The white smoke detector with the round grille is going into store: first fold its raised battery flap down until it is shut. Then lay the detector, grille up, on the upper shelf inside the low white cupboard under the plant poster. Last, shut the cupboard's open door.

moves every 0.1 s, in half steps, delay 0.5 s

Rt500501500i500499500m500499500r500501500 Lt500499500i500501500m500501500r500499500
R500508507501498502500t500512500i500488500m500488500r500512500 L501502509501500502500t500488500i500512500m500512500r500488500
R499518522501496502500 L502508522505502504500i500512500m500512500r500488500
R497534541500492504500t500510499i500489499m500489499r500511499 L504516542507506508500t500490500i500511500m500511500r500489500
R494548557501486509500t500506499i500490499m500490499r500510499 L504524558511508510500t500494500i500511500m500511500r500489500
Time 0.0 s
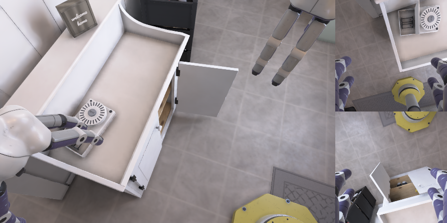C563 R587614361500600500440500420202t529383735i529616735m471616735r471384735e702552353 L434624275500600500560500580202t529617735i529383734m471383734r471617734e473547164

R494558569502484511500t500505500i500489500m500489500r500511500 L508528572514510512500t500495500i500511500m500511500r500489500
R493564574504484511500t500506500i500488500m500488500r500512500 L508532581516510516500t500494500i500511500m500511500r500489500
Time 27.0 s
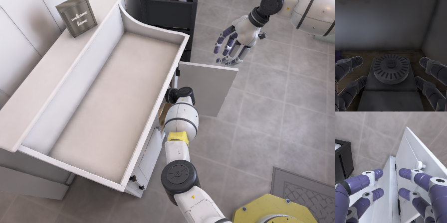C563 R574717444460591496509500400039t529468734i529532734m471532734r471467734e703630378 L451761414415539535538500592147t529587734i529414734m471424736r471576736e512683276

Lm500492499r500507499
hold
Lr500503500
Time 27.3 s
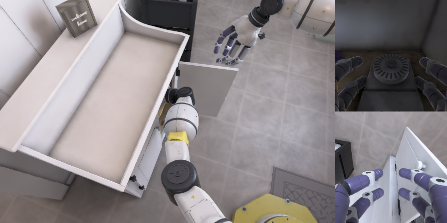C563 R574717444460591496509500400039t529468734i529532734m471532734r471467734e703630378 L451761414415539535538500592147t529587734i529414734m471423736r471577736e513683276

hold
hold
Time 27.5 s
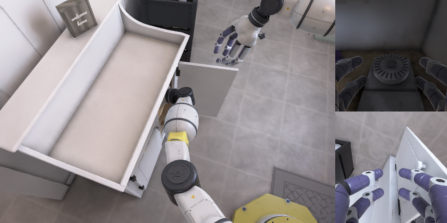C563 R574717444460591496509500400039t529468734i529532734m471532734r471467734e703630378 L451761414415539535538500592147t529587734i529414734m471420735r471580735e513683276

hold
L509498495
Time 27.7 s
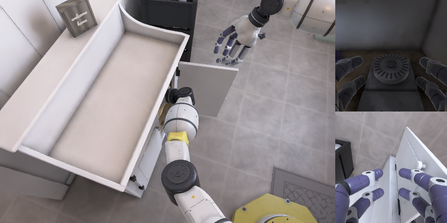C563 R574717444460591496509500400039t529468734i529532734m471532734r471467734e703630378 L451761414415539535538500592147t529587734i529414734m471416735r471585735e513683276

L524496490
L544494483
L565496473
L577498466
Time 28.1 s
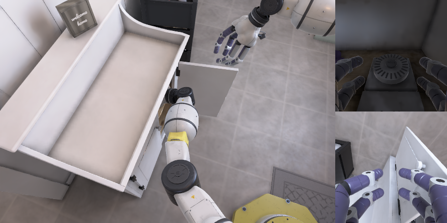C563 R574717444460591496509500400039t529468734i529532734m471532734r471467734e703630378 L451761414415539535538500592147t529587734i529414734m471414735r471586735e513683276

L584500464
L589500466
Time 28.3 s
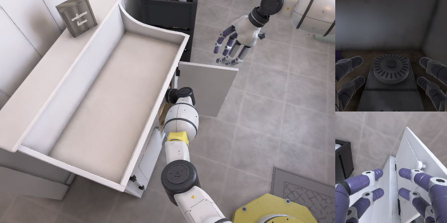C563 R574717444460591496509500400039t529468734i529532734m471532734r471467734e703630378 L452761414415539535538500592147t529587734i529414734m471414735r471586735e512683276

L588502464
L590502463
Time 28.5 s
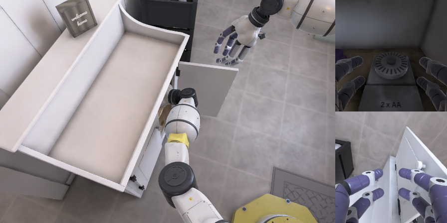C563 R574717444459591496509500400039t529468734i529532734m471532734r471467734e703630378 L457760412415539536539500592147t529587734i529414734m471414735r471586735e510684274

L590500463
L594498463
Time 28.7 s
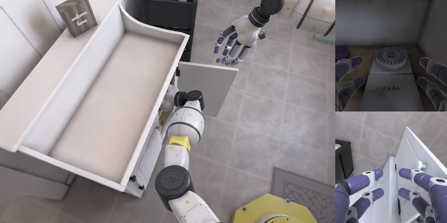C563 R574717444459591496509500400039t529468734i529532734m471532734r471467734e703630378 L465760408416539536539499592147t529587734i529414734m471414735r471586735e507685271

L593496461
L598496461
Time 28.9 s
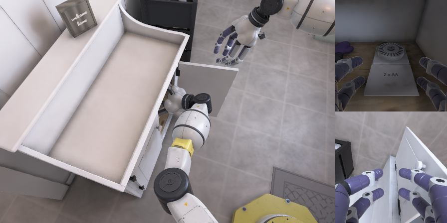C563 R574717444459591496509500400039t529468734i529532734m471532734r471467734e703630378 L475759405416539537540499592147t529587734i529414734m471414735r471586735e506687270

L601494459
L594494463
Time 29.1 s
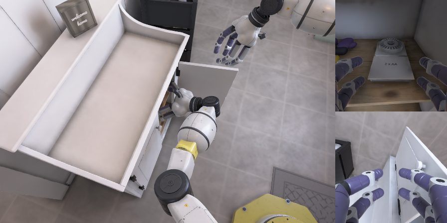C563 R574717444459591496509500400039t529468734i529532734m471532734r471467734e703630378 L485760400416539537540499592147t529587734i529414734m471414735r471586735e507689269

L581496468
L562498475
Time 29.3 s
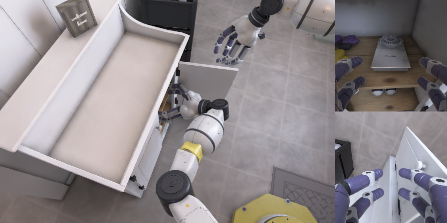C563 R574717444459591496509500400039t529468734i529532734m471532734r471467734e703630378 L495759396416539537540499592147t529587734i529414734m471414735r471586735e508691269

L540498485
L521498492
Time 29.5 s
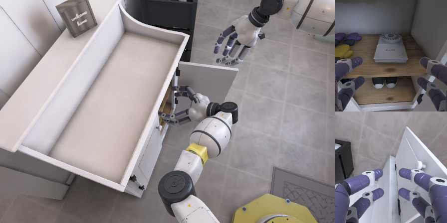C563 R574717444459591496509500400039t529468734i529532734m471532734r471467734e703630378 L505759392416539537540499592147t529587734i529414734m471414735r471586735e510692269

hold
hold
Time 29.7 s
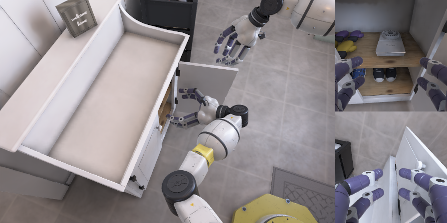C563 R574717444459591496509500400039t529468734i529532734m471532734r471467734e703630378 L516758388416539537540499592147t529587734i529414734m471414735r471586735e513694270

hold
L497498483500504500500
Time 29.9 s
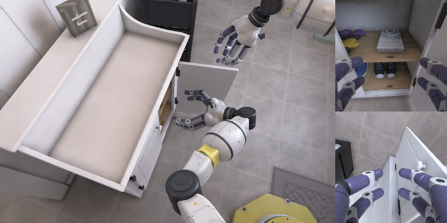C563 R574717444460591496509500400039t529468734i529532734m471532734r471467734e703630378 L524757384416539536539499592147t529587734i529414734m471414735r471586735e517696271

L491496461500512500500
L480496435500522500500
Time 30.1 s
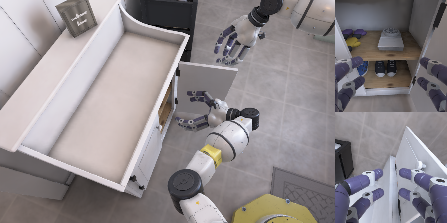C563 R574717444460591496509500400039t529468734i529532734m471532734r471467734e703630378 L526757384415539536539500592147t529587734i529414734m471414735r471586735e518696271

R500500500 L472496417500528500500e384478427
L466494399500532500500e369444429
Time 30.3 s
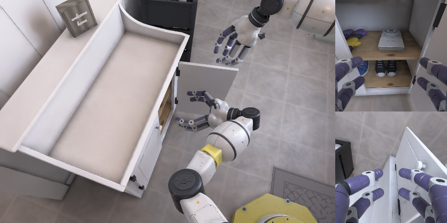C563 R574717444460591496509500400039t529468734i529532734m471532734r471467734e703630378 L526757384415539535538500592147t529587734i529414734m471414735r471586735e518696271

R501500497 L466492395498532501500e374412440
R498500480 L464496391497530502500e387420427
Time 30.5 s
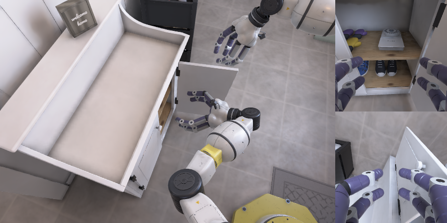C563 R574717444460591496509500400039t529468734i529532734m471532734r471467734e703630378 L526757382415539536539500592147t529587734i529414734m471414735r471586735e517696270

R494498459 L461496391497530499500e395432409
R493498437500502500500 L463496394497530499500e404424413
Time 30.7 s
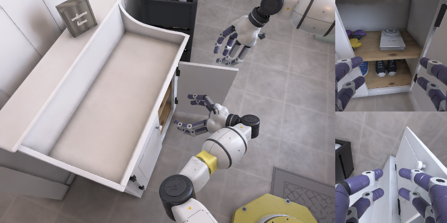C563 R574717444459591496509500400039t529468734i529532734m471532734r471467734e703630378 L524756376419539543547500588148t529587734i529414734m471414735r471586735e507696264

R494500420498506501500e550480510 L464494396497530499500e414422407
R492500412498508504500e548476506 L469494409497526499500e431446395
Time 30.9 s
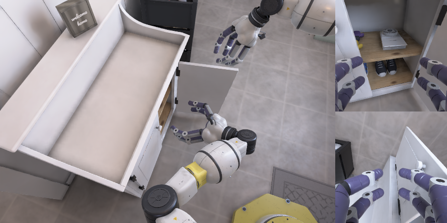C563 R574717444459591497509500400039t529468734i529532734m471532734r471467734e704630378 L522755366425539554558499581148t529587734i529414734m471414735r471586735e492690255

R488500405498508504500 L473496419497522499500e442464386
R480500407498508504500 L482498443498516501500e462476416
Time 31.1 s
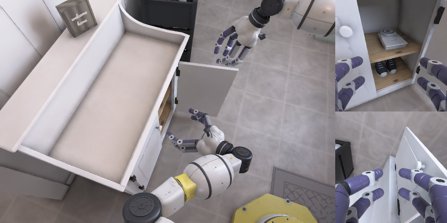C563 R574717441459591497509500400039t529467734i529532734m471532734r471467734e707629378 L518754351435538566571499570148t529587734i529413734m471414735r471586735e473677241

R473502411495508503500 L489500465498510501500e480484451
R463500415495508503500 L495498484
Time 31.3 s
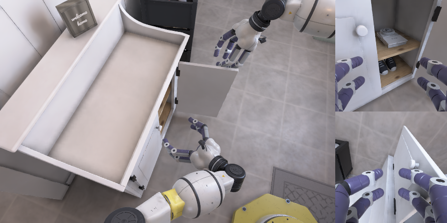C563 R573717435459591498508501400039t529467734i529532734m471532734r471467734e709628379 L516754343442538572578499563148t529587734i529413734m471414735r471586735e468672236

R453502414497508502500
R447502422497508502500
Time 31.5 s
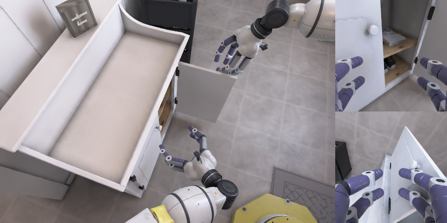C563 R572717426458591500504501400039t529467734i529532734m471532734r471467734e715625380 L513753333451538578584499554148t529587734i529413734m471414735r471587735e460666224

R438502427498508504500
R435500437498510504500
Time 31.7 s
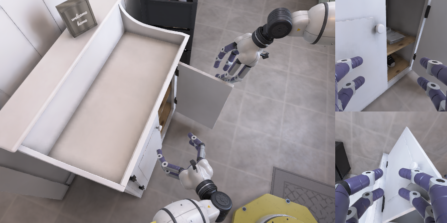C563 R570717415456590502499502400039t529467734i529532734m471532734r471467734e719622380 L511753326456539581588500547148t529587734i529413734m471414735r471587735e455663213

R433500442499510503500 L500500500
R431500450500508504500
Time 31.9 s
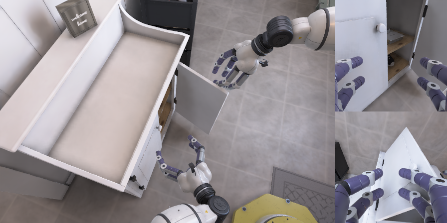C563 R565717404455589504494501400039t529467734i529533734m471532734r471467734e716620380 L511753324458539582589500546148t529587734i529413734m471414735r471587735e454661211

R431500457500508504500e439494483
R431502466500508504500
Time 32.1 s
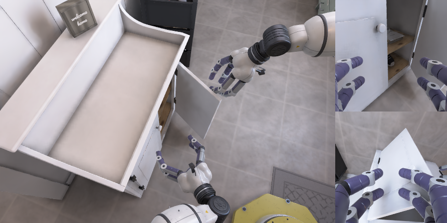C563 R561717397455589505491501400039t529467734i529533734m471532734r471467734e714619380 L511753324458539582589500546148t529587734i529413734m471414735r471587735e454662211

R434500474502508503500
R437502479502508503500
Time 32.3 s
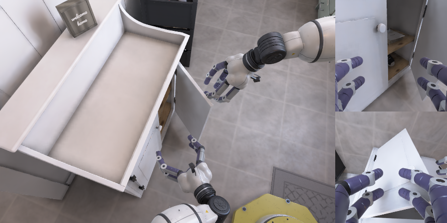C563 R551717388454588507486500401039t529467734i529533734m471533734r471467734e704618378 L511753324457539582589500546148t529587734i529413734m471414735r471587735e454662211

R436502487502508503500
R442500492501508506500
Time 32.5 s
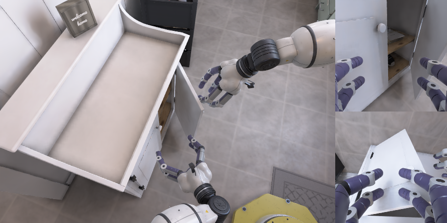C563 R544717383453588508483500402039t529467734i529533734m471533734r471467734e697617375 L511753324457539582589500546148t529587734i529413734m471414735r471587735e454662211

R447500497503508505500
R449500500503506505500
